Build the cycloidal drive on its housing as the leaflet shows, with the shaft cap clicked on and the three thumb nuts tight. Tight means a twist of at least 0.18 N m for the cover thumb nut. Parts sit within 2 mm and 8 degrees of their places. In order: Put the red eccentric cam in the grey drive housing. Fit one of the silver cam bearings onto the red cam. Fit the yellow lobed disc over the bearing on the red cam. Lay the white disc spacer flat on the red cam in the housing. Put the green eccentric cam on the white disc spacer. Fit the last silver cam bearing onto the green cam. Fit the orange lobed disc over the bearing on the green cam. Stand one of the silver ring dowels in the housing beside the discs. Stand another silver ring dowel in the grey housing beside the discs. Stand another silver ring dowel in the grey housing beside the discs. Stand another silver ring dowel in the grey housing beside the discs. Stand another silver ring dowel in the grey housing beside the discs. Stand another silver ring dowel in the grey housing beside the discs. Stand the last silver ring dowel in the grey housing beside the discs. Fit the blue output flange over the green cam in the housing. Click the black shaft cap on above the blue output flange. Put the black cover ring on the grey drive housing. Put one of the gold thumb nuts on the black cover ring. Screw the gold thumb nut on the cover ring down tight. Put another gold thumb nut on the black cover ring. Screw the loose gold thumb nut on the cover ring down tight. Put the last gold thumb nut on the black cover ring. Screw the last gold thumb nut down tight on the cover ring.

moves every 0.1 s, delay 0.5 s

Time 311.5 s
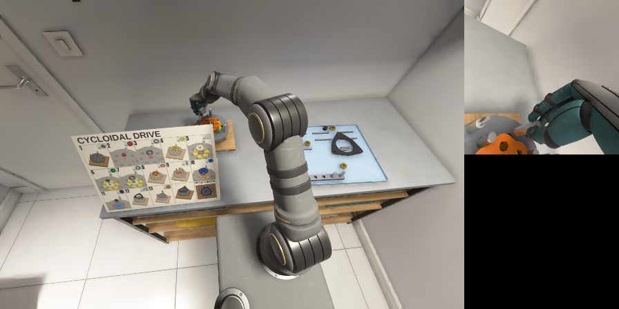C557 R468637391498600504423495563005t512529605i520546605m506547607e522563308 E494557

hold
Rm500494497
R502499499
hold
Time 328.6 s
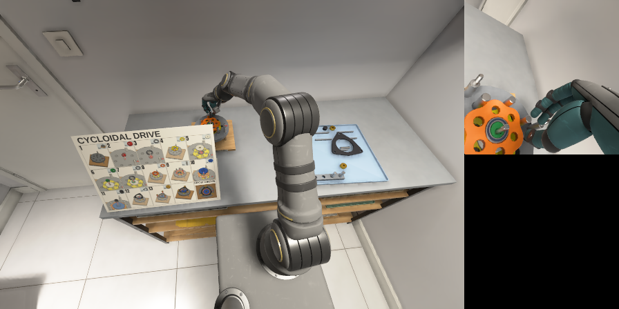C557 R482639395498600505423495564016t513525604i520553605m506554605e529563310 E494557

R563509463499513500500
R562509462499513499500
R562509462498514499500
R561509462498514499500
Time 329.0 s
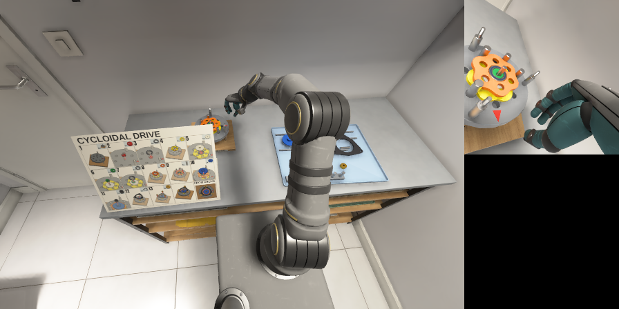C557 R505640393498600505428495569016t513525604i520553605m506554605e540559306 E494557

R562509462498514500500
R562509462498514500500
R562508462499514500500
R561509463499513500500
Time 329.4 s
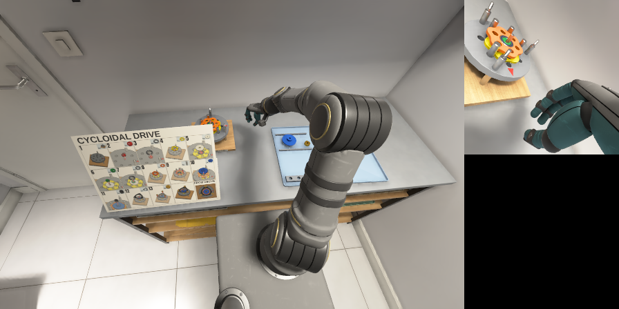C557 R526643382498600504439496579016t513525604i520553605m506554605e546553296 E494557

R561509463499513500500
R562509463498514500500
R562509462498514500500
R561509462498514500500
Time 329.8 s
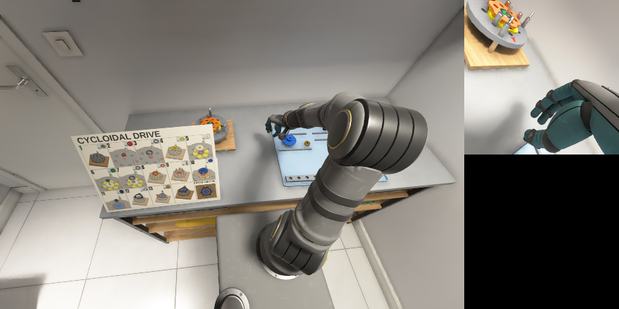C557 R545645370499600503452497588016t513525604i520553605m506554605e549550287 E494557

R561509462499514500500
R559508464499513500500
R556508466499512500500
R550507470499511500500
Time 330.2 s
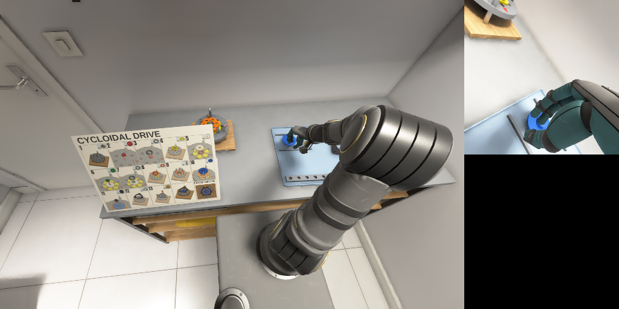C557 R565648357500600503466497594016t513525604i520553605m506554605e551548282 E494557

R542506475499510500500
R533504480499508499500
R524503486499505499500
R515502491499503499500
